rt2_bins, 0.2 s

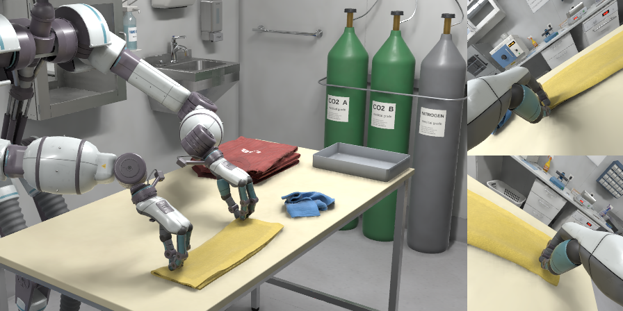R 878 -258 26, 4 -1 -100, 100 -3 4, 0, tips 19 54 152, 30 63 155, 6 61 154. L 833 88 31, 25 1 -97, -97 -3 -25, 0, tips 21 -47 152, 29 -67 154, 5 -64 154. Base. Camera 1883 -1396 764, -56 77 -29, 81 59 0

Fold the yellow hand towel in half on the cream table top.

0 117 125 128 128 128 128 255 128 128 128 128 128 128 128 128 128 116 125 128 128 128 128 255 128 128 128 128 128 128 128 128 128 128 128 128
